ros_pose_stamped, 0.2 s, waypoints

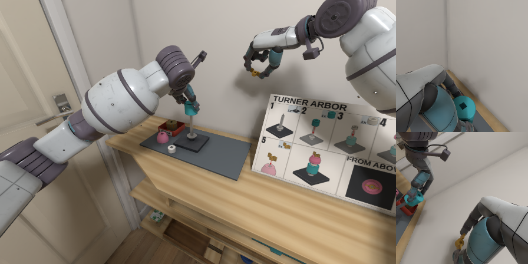R 885 -99 346, 60 9 -79, 38 84 39, 20, tips 22 30 153, 23 85 154, 9 56 78. L 875 146 202, 45 -35 -82, -62 -79 0, 31, tips 22 -22 153, 22 -92 155, 9 -55 79. Base. Head 9 30. Camera 267 14 433, 85 14 -50, 16 -99 0
right_pose: {position: {x: 0.8847, y: -0.0986, z: 0.3456}, orientation: {x: 0.253, y: 0.912, z: 0.132, w: 0.295}}
right_gripper: {position: 0.0200}
right_thumb: {thumb_x: 0.0217, thumb_y: 0.0300, thumb_z: 0.1531}
right_index: {index_x: 0.0227, index_y: 0.0850, index_z: 0.1544}
right_middle: {middle_x: 0.0087, middle_y: 0.0560, middle_z: 0.0784}
left_pose: {position: {x: 0.8755, y: 0.1456, z: 0.2020}, orientation: {x: 0.903, y: -0.311, z: 0.281, w: 0.099}}
left_gripper: {position: 0.0313}
left_thumb: {thumb_x: 0.0215, thumb_y: -0.0218, thumb_z: 0.1532}
left_index: {index_x: 0.0219, index_y: -0.0920, index_z: 0.1549}
left_middle: {middle_x: 0.0089, middle_y: -0.0550, middle_z: 0.0789}
base: {forward: 0.0000, left: 0.0000, turn_left: 0.000}
head: {pan: 0.159, tilt: 0.529}

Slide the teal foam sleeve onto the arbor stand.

right_pose: {position: {x: 0.8846, y: -0.0982, z: 0.3460}, orientation: {x: 0.255, y: 0.913, z: 0.130, w: 0.289}}
right_gripper: {position: 0.0054}
right_thumb: {thumb_x: 0.0223, thumb_y: 0.0439, thumb_z: 0.1502}
right_index: {index_x: 0.0248, index_y: 0.0715, index_z: 0.1514}
right_middle: {middle_x: 0.0087, middle_y: 0.0560, middle_z: 0.0783}
left_pose: {position: {x: 0.8755, y: 0.1454, z: 0.1910}, orientation: {x: 0.903, y: -0.311, z: 0.281, w: 0.099}}
left_gripper: {position: 0.0164}
left_thumb: {thumb_x: 0.0225, thumb_y: -0.0369, thumb_z: 0.1512}
left_index: {index_x: 0.0238, index_y: -0.0771, index_z: 0.1527}
left_middle: {middle_x: 0.0089, middle_y: -0.0550, middle_z: 0.0788}
base: {forward: -0.0001, left: 0.0000, turn_left: 0.000}
